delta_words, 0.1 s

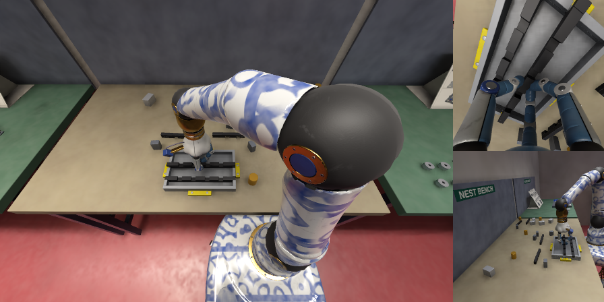R -91 514 307, 1 100 -6, 0 6 100, 8, tips 0 -16 146, 5 8 142, -6 8 143. Base. Head 0 55. Camera 1416, 0 82 57, 100 0 0

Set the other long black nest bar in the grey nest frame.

R right 1 down 5 near 1 close 8t500522488i487485488m514485487 E499500
